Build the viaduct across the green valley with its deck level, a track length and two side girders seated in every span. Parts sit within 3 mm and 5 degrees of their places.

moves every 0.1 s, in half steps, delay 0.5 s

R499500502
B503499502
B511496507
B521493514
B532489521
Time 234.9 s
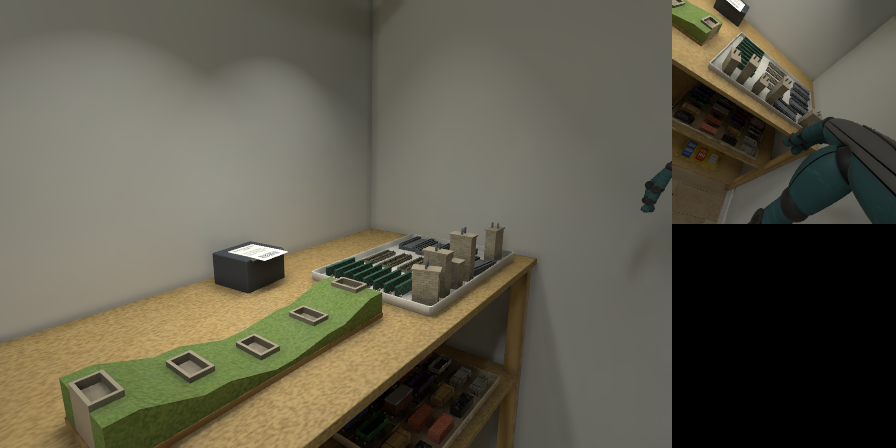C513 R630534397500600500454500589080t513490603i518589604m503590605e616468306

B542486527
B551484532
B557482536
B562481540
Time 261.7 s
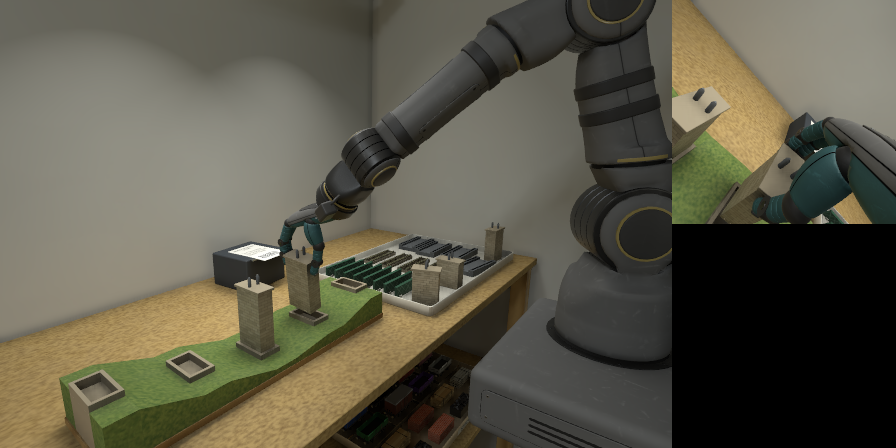C513 R486556410491599510425487564044t513511604i518568605m503568605e576469379

R502502496494500500500
R501502501489500503500
R503502511483502505500
R505502517480502505500
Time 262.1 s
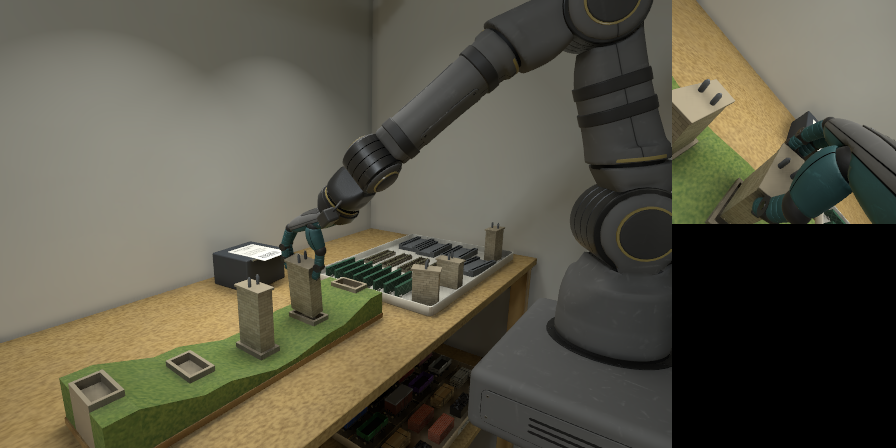C513 R487558410492599510424487564044t513511604i518568605m503568605e576469379

R505506520480500505500
R505506520483500505500
R504510516
R503512511496500501500
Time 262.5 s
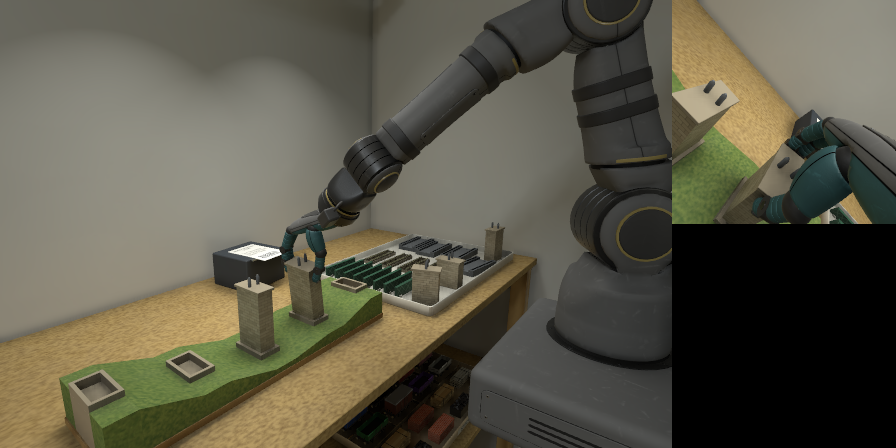C513 R487558409491599506424490564044t513511604i518568605m503568605e576469379

hold
R501504504
hold
hold
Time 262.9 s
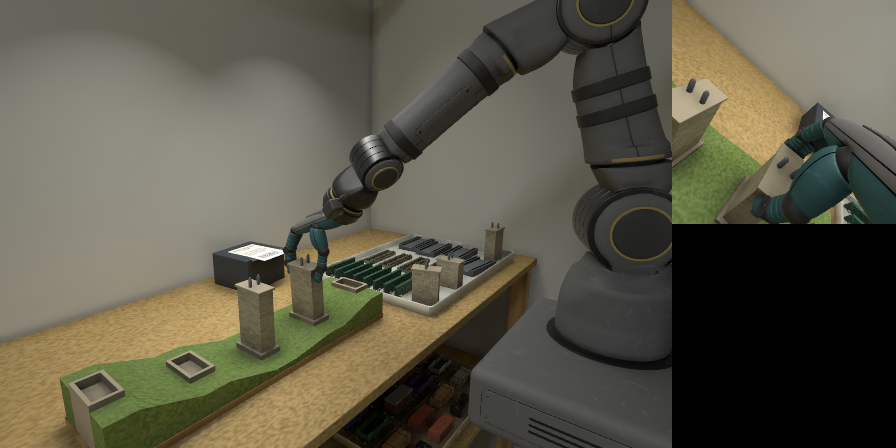C513 R488560412488599494425495566044t513511604i518568605m503568605e576469381

Rt501521496i499486498m501492499
Rt500507500i500495500m500497500
Rt500499500i500501500m500501500
Rt500499500i500501500
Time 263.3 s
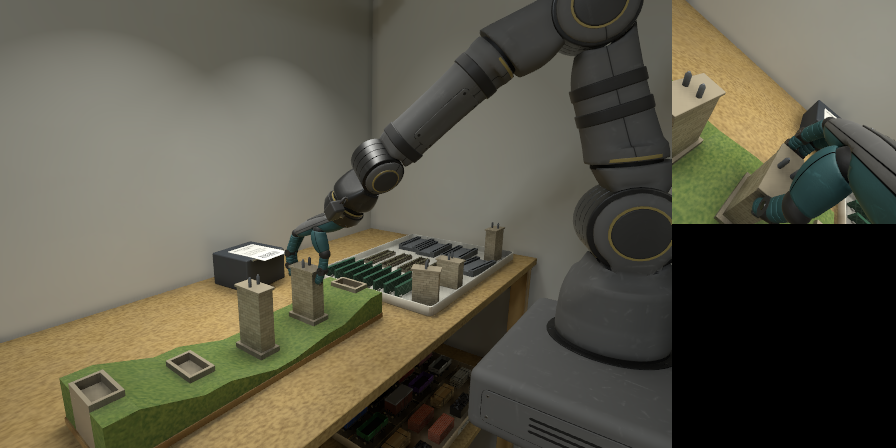C513 R488561413488599493425495566044t513511604i518568605m503568605e575470381

Rt500499500i500502500m500502500
Rt500498500i500502500m500502500
Rt500494500i500505500m500505500
Rt500490500i500510500m500510500
Rt500493500i500507500m500507500
hold
R500496503
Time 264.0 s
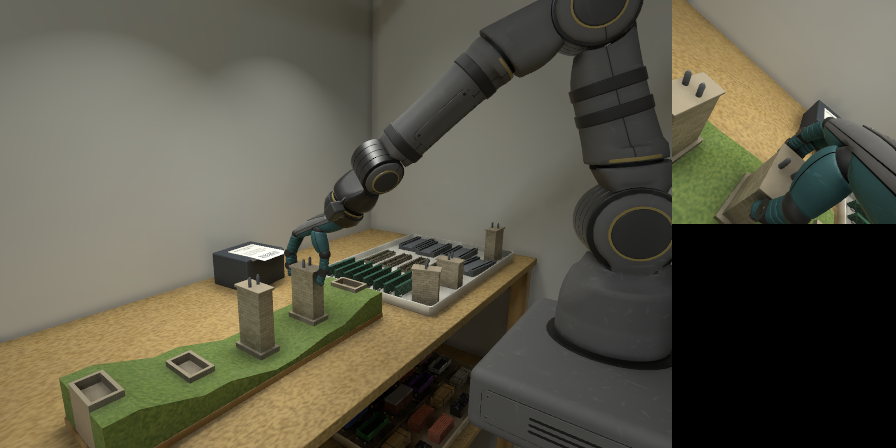C513 R488561413488599494425495566049t513508604i518570606m503570606e575470381

R500482503
R500462503
R504436504500504500500
R511416509500510500500
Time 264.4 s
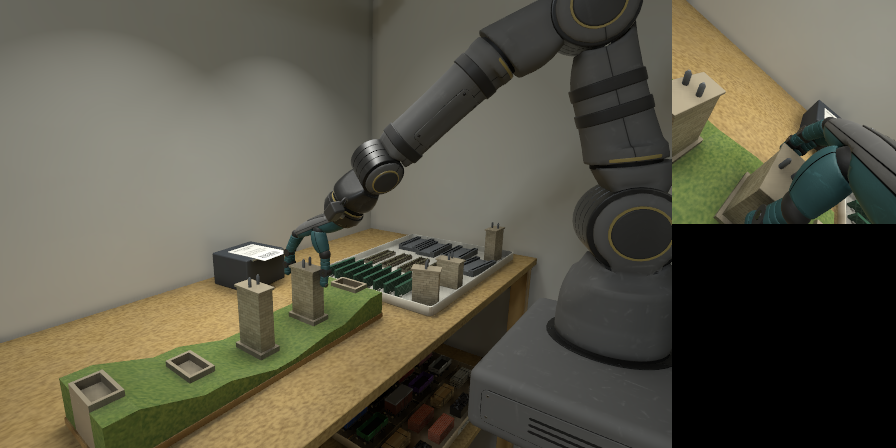C513 R488561413488599494425495566066t513500605i518579606m503578606e575470381

R526408522499516499500
R544410535500522497500
R565422554500528497500
R582434566500534497500
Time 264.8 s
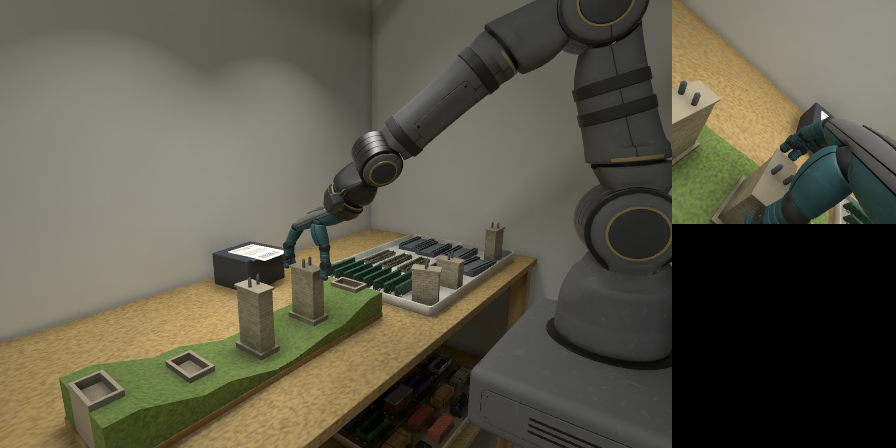C513 R488557413488599494425495566067t513499605i518579606m503579606e577469381

R594452576500538497500e556500483
R598462580500540494500
R598474580500542494500
R597482582500544494500
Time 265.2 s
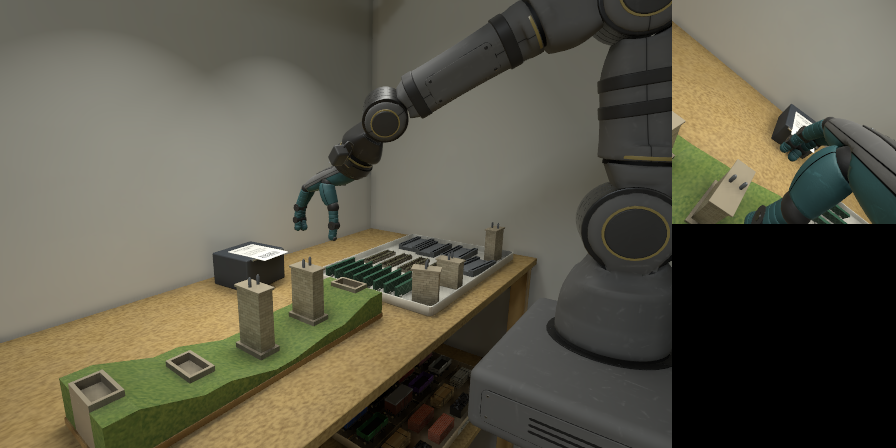C513 R494541417488599495432496574067t513499605i518579606m503579606e586468378

R594490579502546496500
R593496577502546496500
R590500575500546494500
R590502575500544494500
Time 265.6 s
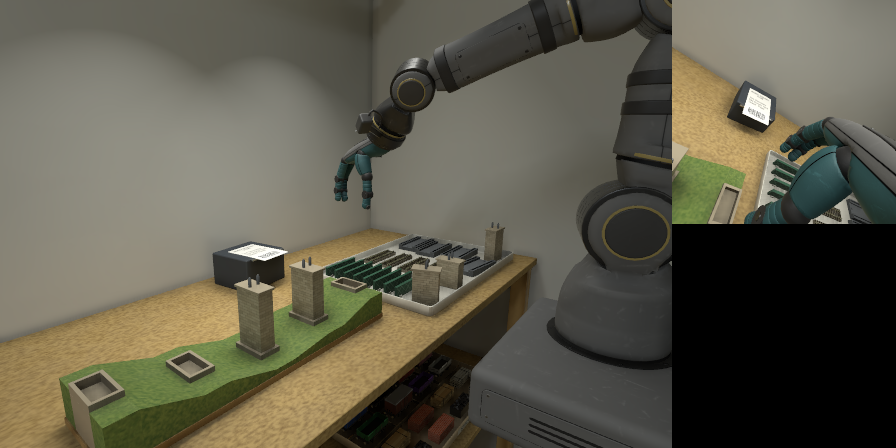C513 R511532431489599497452497587067t513499605i518579606m503579606e597467374

R589506573500544494500
R589510573502544496500
R589512573502546496500
R590514575502546496500
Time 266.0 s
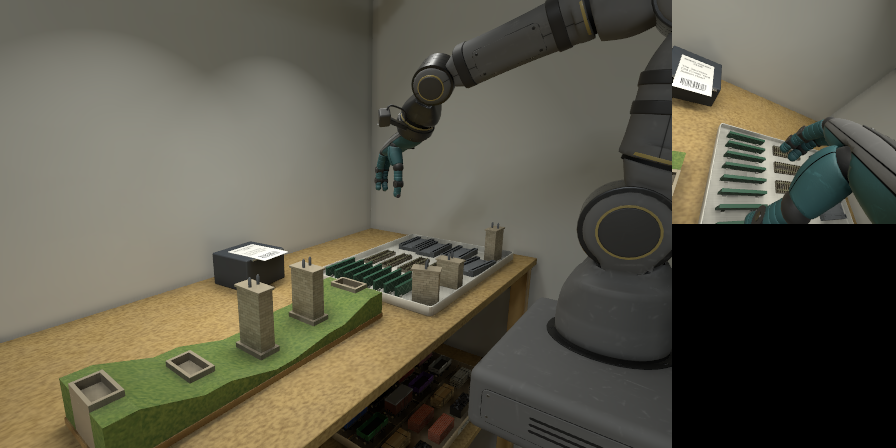C513 R529530445491600500479498598067t513499605i518579606m503579606e600468371

R591518576500544494500
R593522577500544494500
R594526579500544494500
R597530579502544496500
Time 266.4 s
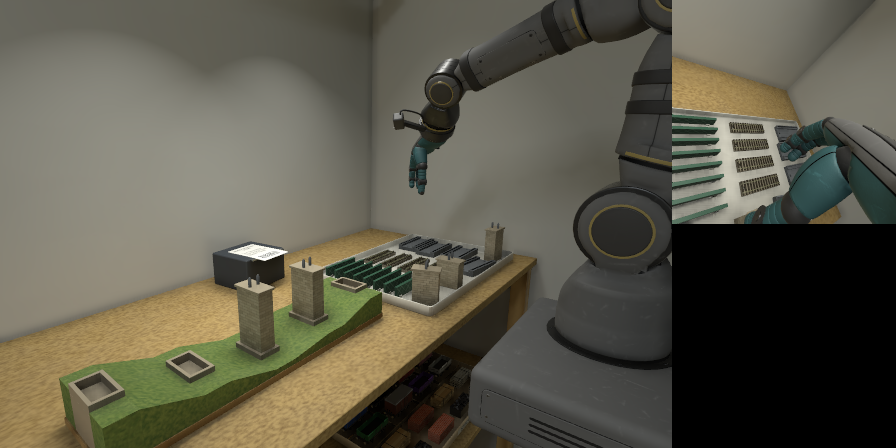C513 R545531458494600502507498600067t513499605i518579606m503579606e598468372

R598534580502540496500
R598538580502538496500
R595542580502534496500
R593546577502532496500
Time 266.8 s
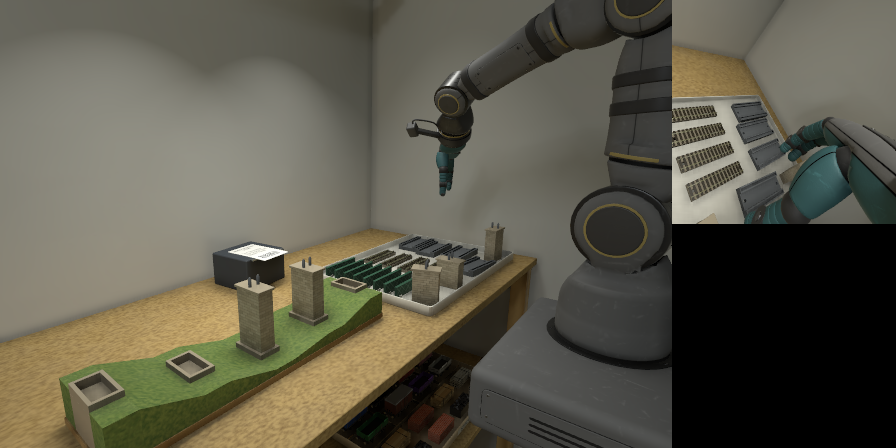C513 R563535472498600503535498594067t513499605i518579606m503579606e593467377

R586550570503524497500
R577550564501516499500
R564548553501508499500
R553542544
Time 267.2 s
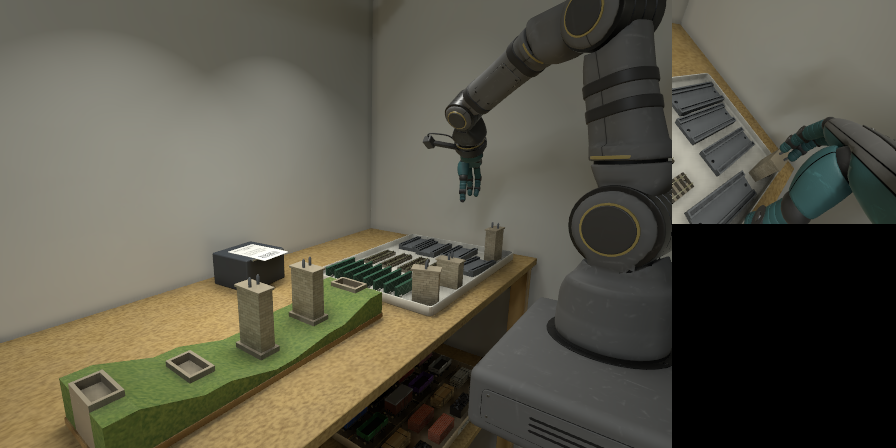C513 R581541487501600503558496582067t513499605i518579606m503579606e586469389

R537534531
R525524520
R511512512
R504504504
